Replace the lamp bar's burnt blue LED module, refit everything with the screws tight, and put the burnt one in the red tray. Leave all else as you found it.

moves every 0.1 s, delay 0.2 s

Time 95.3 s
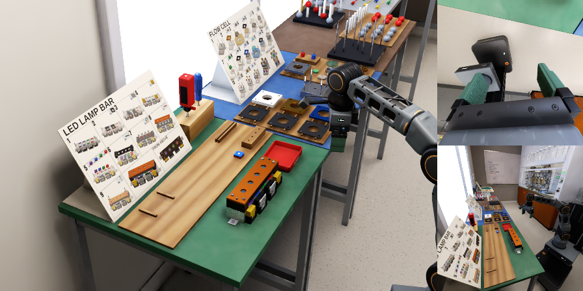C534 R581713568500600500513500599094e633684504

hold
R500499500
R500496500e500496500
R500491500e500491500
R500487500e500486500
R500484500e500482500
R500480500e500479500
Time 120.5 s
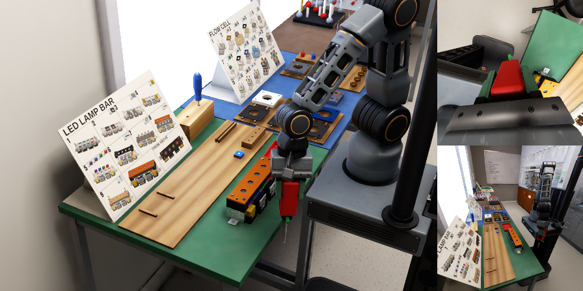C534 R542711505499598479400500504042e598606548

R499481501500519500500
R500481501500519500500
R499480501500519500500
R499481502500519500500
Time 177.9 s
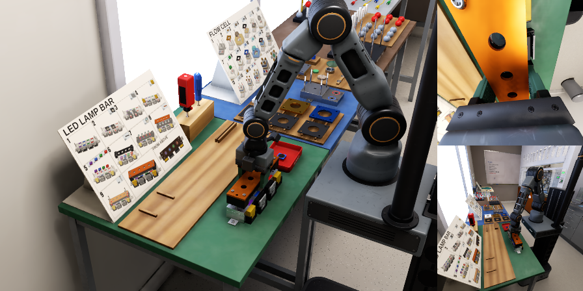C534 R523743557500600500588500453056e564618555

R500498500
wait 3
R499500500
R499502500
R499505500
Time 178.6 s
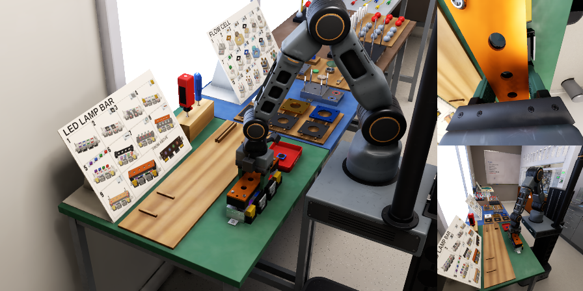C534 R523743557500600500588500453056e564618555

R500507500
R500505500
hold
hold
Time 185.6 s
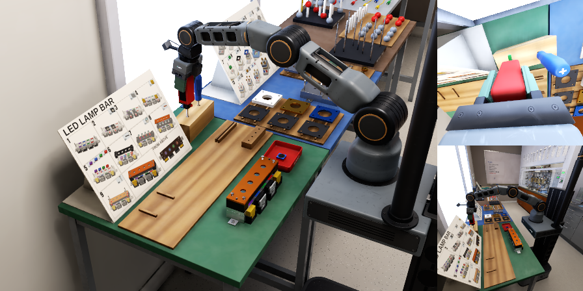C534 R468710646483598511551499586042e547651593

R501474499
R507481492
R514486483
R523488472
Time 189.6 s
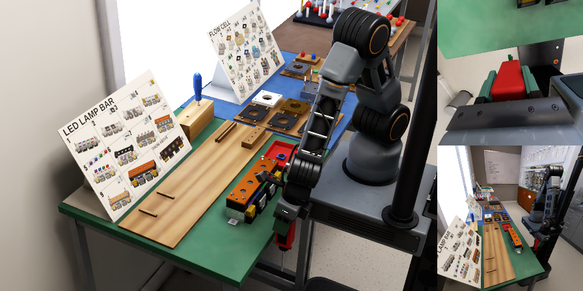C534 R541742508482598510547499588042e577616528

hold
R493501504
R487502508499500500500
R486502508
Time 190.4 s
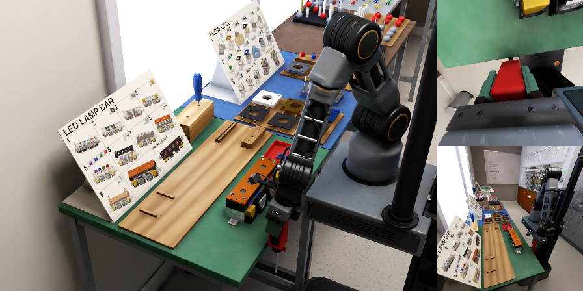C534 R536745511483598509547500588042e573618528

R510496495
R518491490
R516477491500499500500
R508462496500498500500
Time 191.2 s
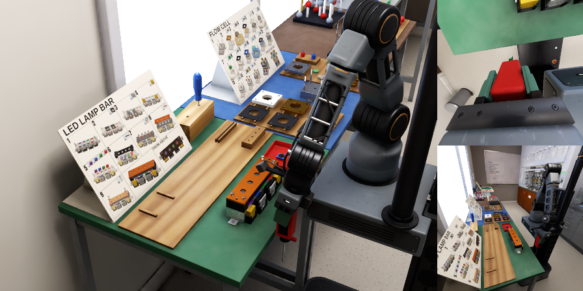C534 R541730509482598509545500589042e586610536

R498443504500496500500
R498445510500496500500
R496454523500497500500
R495464537500497500500
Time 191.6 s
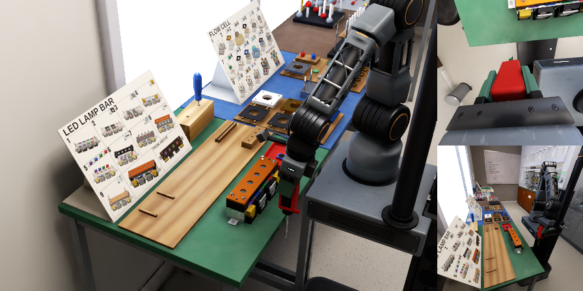C534 R541706509481598508539500592042e602606550

R494477548
R493487553501498500500
R492493555501498500500
R492494556501498500500
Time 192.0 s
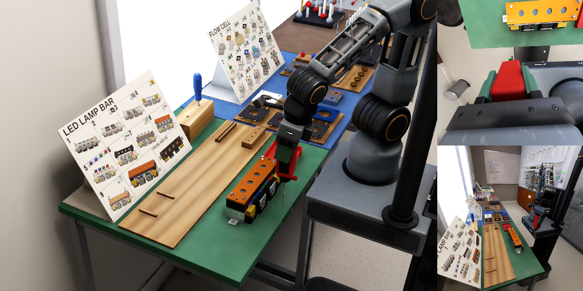C534 R539691523481598506535501594042e616607559

R493496556
R493497556501498500500
R493499556
R493499556501498500500
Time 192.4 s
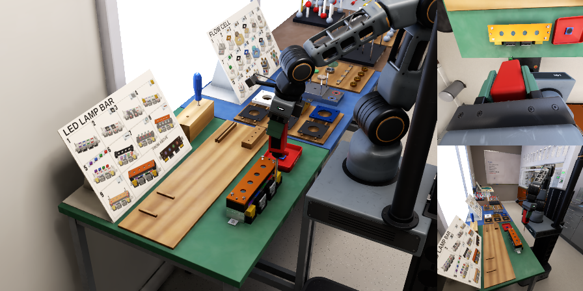C534 R535689546481598506532501595042e623608555

R493501556
R492502553501499500500
R494507541500499500500
R496511526
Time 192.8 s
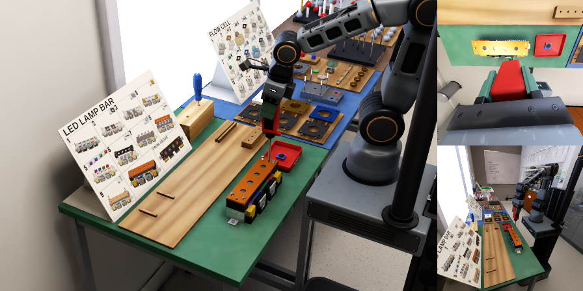C534 R531689570481598505530500596042e618607550

R499508512
R500502504
hold
hold
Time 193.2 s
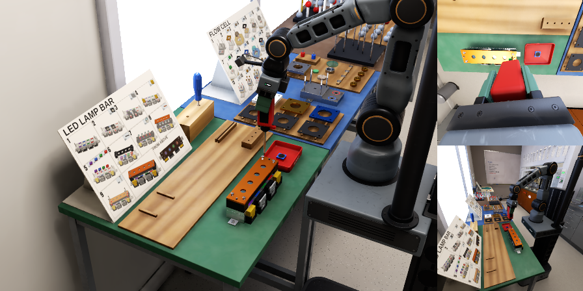C534 R529693582481598505529501596042e611606551

R498503501
R496507502
R497509502
R499508501
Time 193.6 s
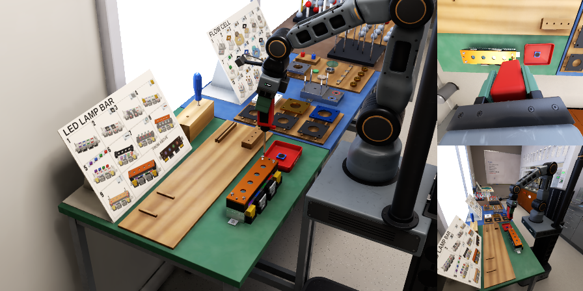C534 R529693582481598505529500596042e610606551

R500507500
R500509500
hold
hold
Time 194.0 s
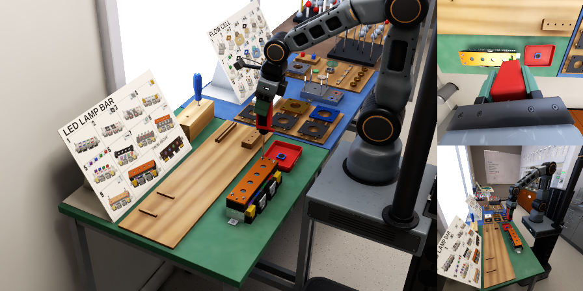C534 R529696583481598505529500596042e608606552

R500510500
hold
hold
hold
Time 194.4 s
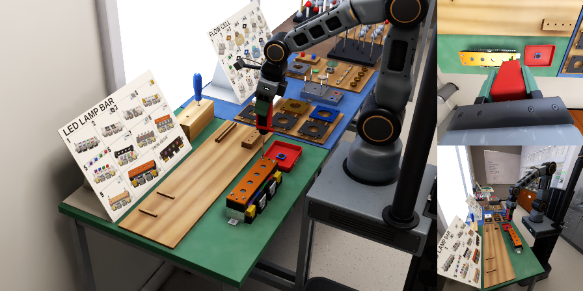C534 R528696583481598505529500596042e608606552

hold
hold
hold
hold
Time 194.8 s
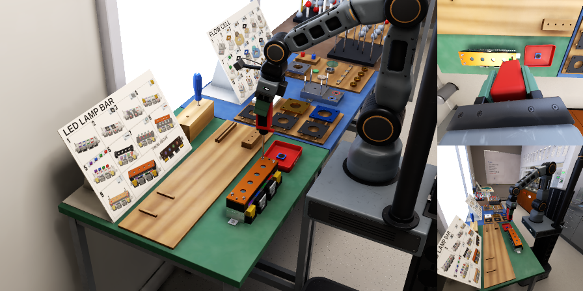C534 R528696583481598505529500596042e607606552

R500509500
hold
R500509500
R500509500
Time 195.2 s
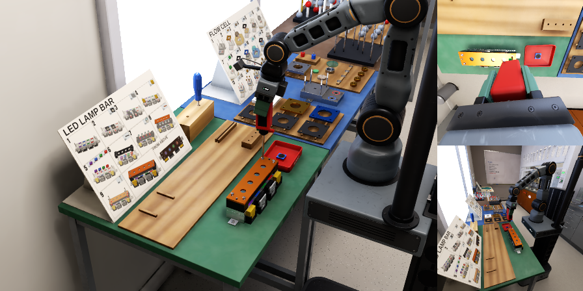C534 R528696583481598505529500596042e607606552

hold
R500509500
R500509500
hold
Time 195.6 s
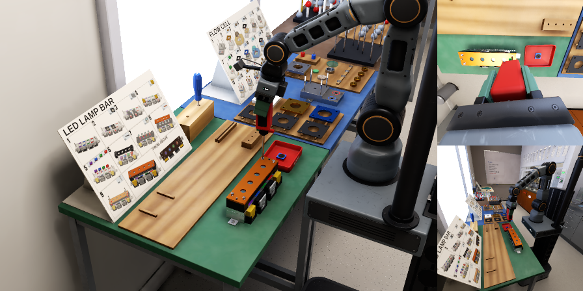C534 R528696583481598505529500596042e607606552

R500509500
hold
hold
hold
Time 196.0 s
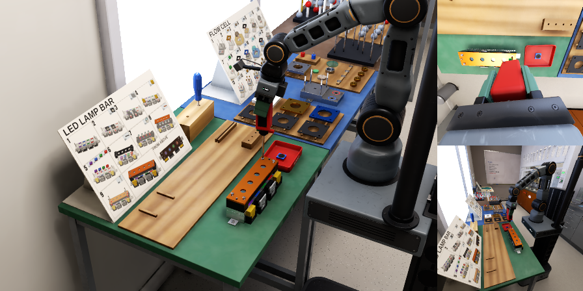C534 R528697583481598505529500596042e607606552

hold
hold
hold
hold
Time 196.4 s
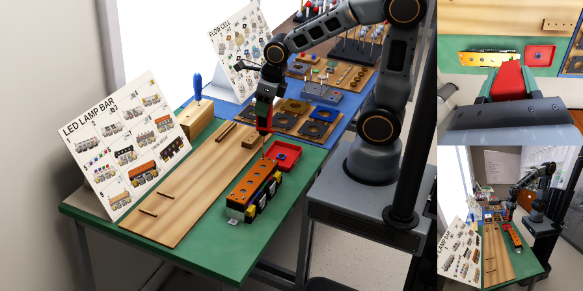C534 R528697583481598505529500596042e607606552

hold
hold
hold
hold
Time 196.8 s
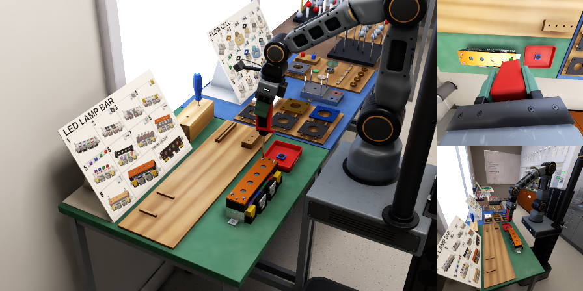C534 R528697583481598505527501596042e607606552

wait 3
R500503500500500500500
R500499500500499500500
R500493500500498500500
R502487499500498500500
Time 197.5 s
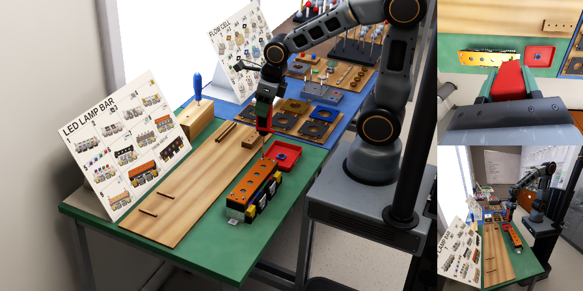C534 R528697583481598505527500596042e607606552

R508487496500500500500
R514492493500502500500
R518496490500503501500
R519498490500503501500
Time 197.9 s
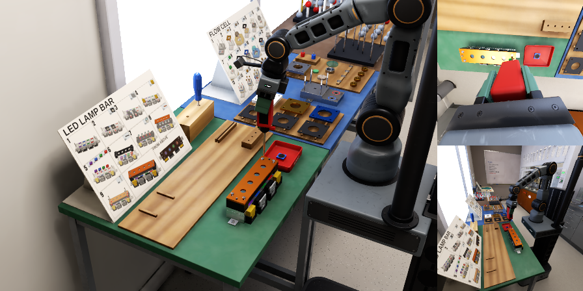C534 R530693582481598505525500597042e610606551

R512500493500502500500
R504500498
hold
hold
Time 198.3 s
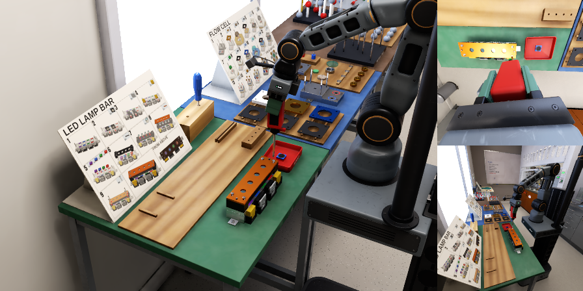C534 R537692578480598506529500596042e619607548

R501504499
R501508499
R500509500
R500508500
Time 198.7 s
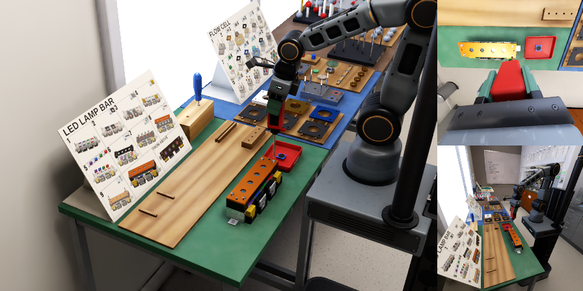C534 R537693578480598506529500596042e618607548

R500507500
R500510500
R500510500
hold
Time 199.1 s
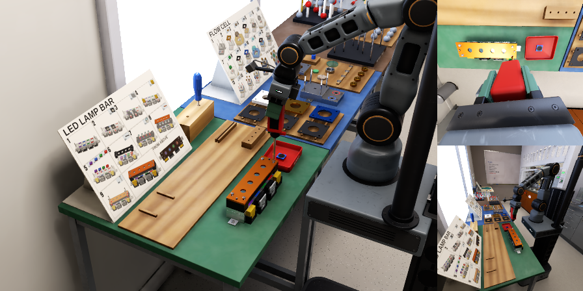C534 R537695578480598506529500596042e617607548

hold
R500510500
hold
R500510500
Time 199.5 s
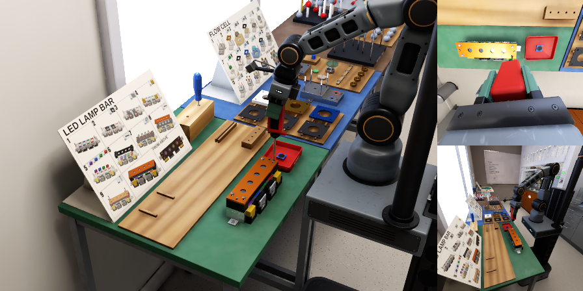C534 R537696578480598506529500596042e617607548

hold
R500510500
R500510500
hold
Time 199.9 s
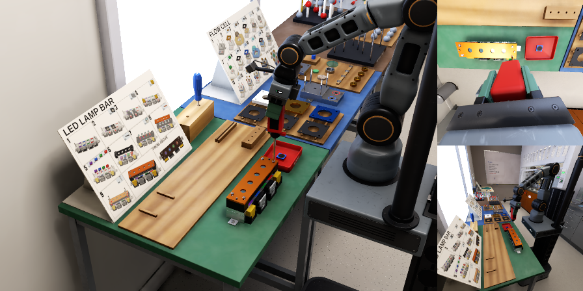C534 R537696578480598506529500596042e617607548

hold
R500509500
hold
hold
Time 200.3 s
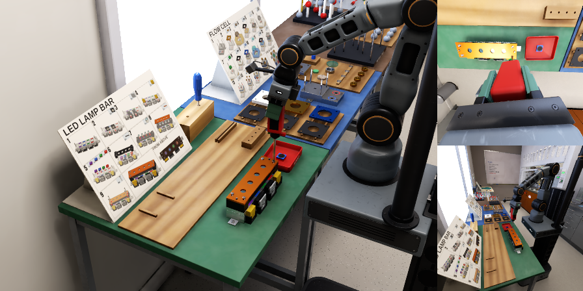C534 R537696578480598505529500596042e617607549

R500509500
hold
R500510500
hold
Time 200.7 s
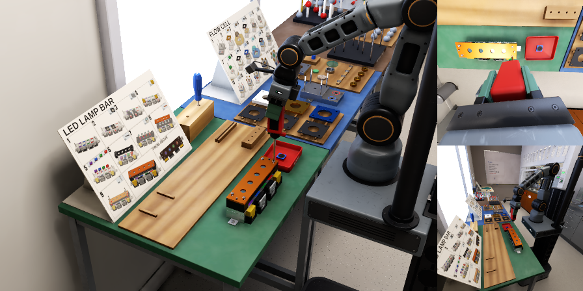C534 R537696578480598506529500596042e617607549

hold
hold
hold
hold
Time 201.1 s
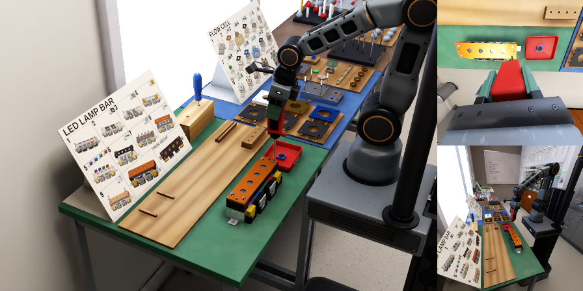C534 R537696578480598506529500596042e616607549

hold
hold
hold
hold
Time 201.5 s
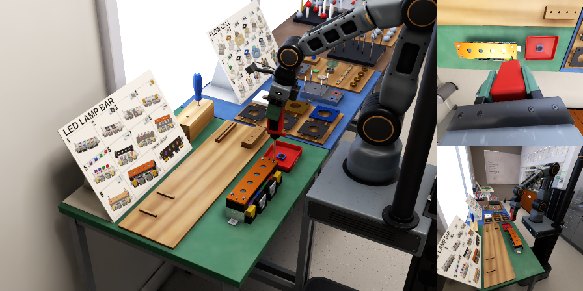C534 R537697578480598506529500596042e616607549

hold
hold
hold
hold
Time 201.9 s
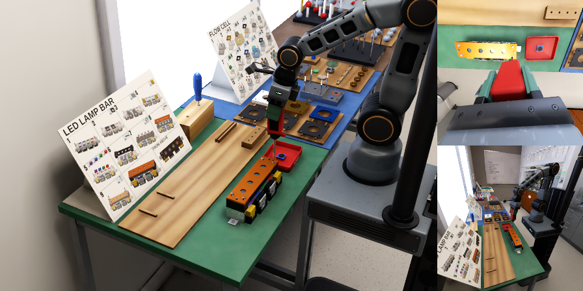C534 R537697578480598505528500596042e616607549

hold
hold
hold
R501504500500501500500
R501499500500499500500
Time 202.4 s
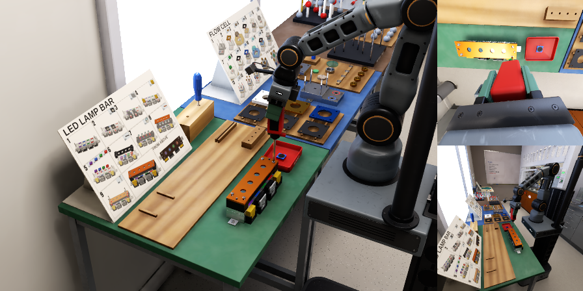C534 R537697578480598505527500596042e616607549

R500493500500498500500
R499486498
R493483491500501500500
R485486481500504500500
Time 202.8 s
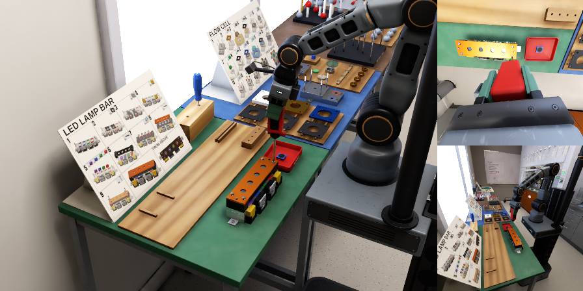C534 R537695578480598505525500597042e617607548

R474490470500507500500
R467492461500509500500
R464495456500510500500
R464498455500510501500
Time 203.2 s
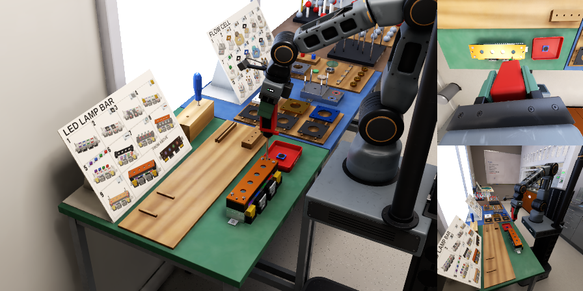C534 R529690568481598507532500595042e617607550

R464502455499510501500
R465504457499510501500
R470506464499508501500
R478506474500506501500
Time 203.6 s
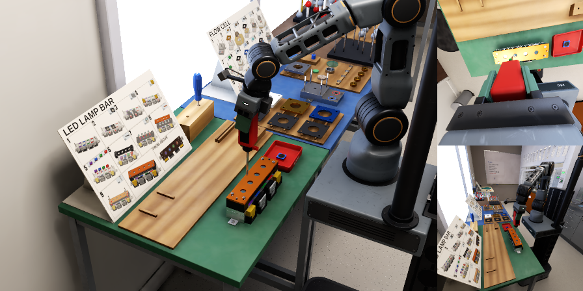C534 R514690549482598510546500589042e603606553

R489503486
hold
hold
hold
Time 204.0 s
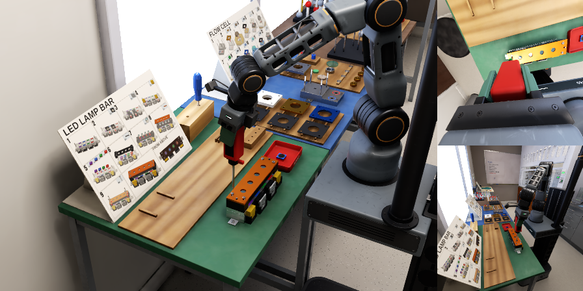C534 R506692539482598512553500585042e592607550

hold
hold
R499505500
R498510500
R498511500
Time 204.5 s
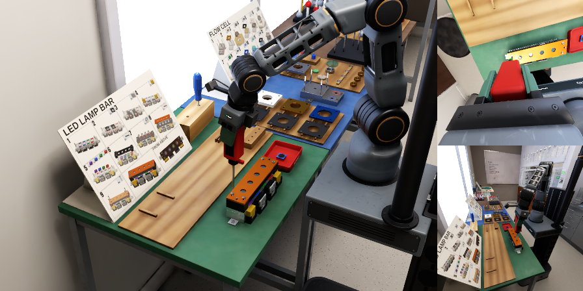C534 R506692539482598511552500585042e592607550

R500508500
R501507500
R500509500500500500500
hold
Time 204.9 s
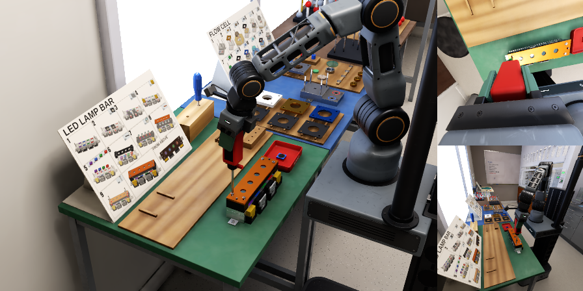C534 R506696539482598511552500585042e589608549

hold
hold
hold
R500509500
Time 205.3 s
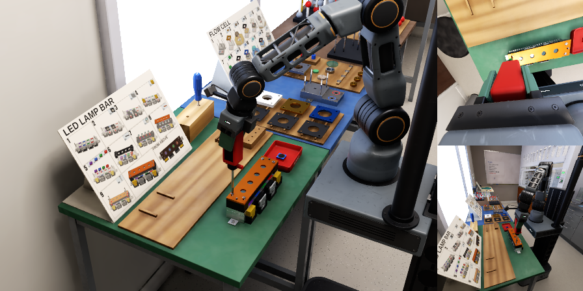C534 R506696539482598511552500585042e589608549

hold
R500509500
hold
R500509501
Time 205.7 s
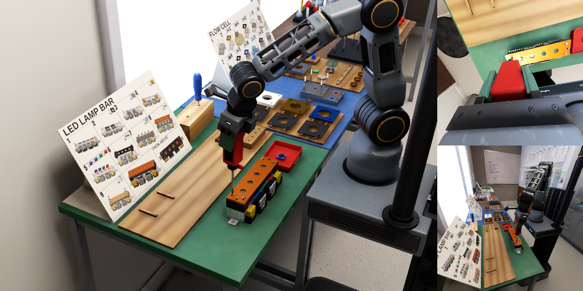C534 R506696539482598511552500585042e589608549

hold
R500509500
R500509500
hold
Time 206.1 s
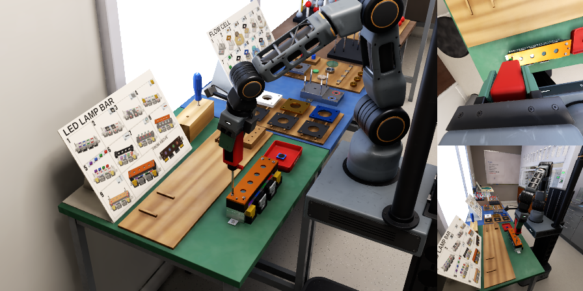C534 R506696539482598511552500585042e589608549

hold
R500509500
hold
hold
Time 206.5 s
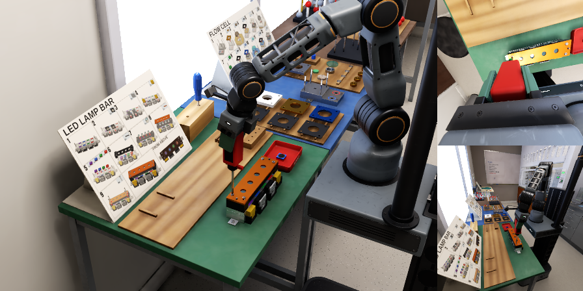C534 R506697539482598511552500585042e589608549

R500509500
hold
hold
hold
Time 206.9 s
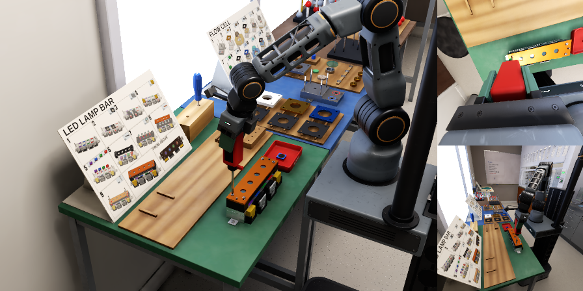C534 R506697539482598511552500585042e589608549

hold
hold
hold
hold
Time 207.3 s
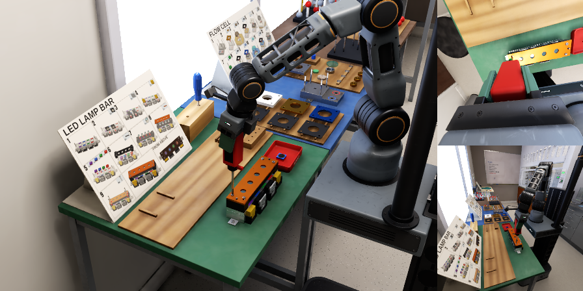C534 R506697539482598511552500585042e589608549

hold
hold
hold
R500507501
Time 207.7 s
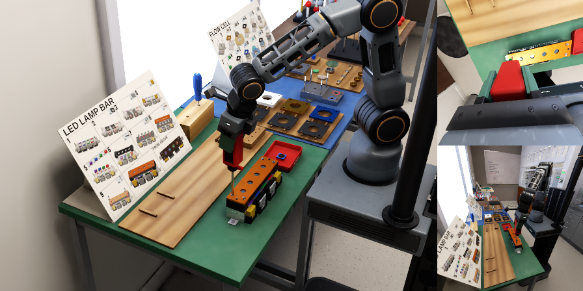C534 R506697539482598511552500586042e589608549

hold
hold
hold
hold
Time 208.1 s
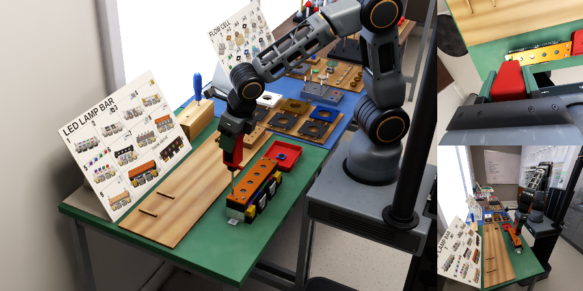C534 R506697539482598511550500586042e589608549

R500503500500501500500
R500499500500499500500
R500492500
R501486500500499500500
R507486497
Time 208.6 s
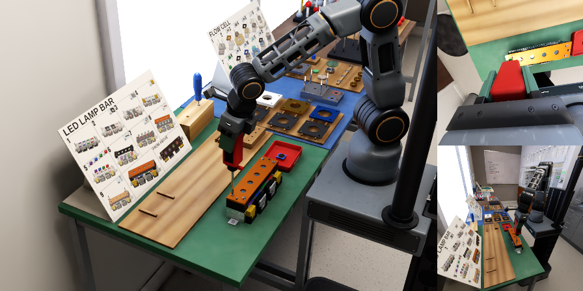C534 R506697539482598511550500587042e589608549

R513492493500501500500
R518497490500503500500
R518498490500503500500
R511499494
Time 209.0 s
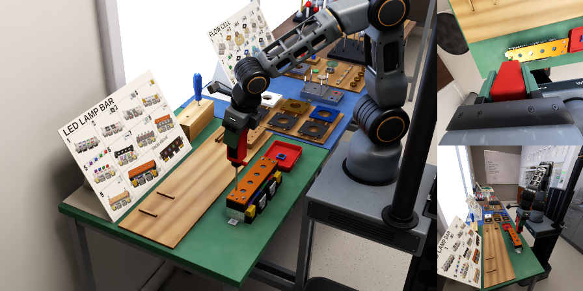C534 R509693537482598511550500586042e593607550

R504500498
hold
hold
R501503500
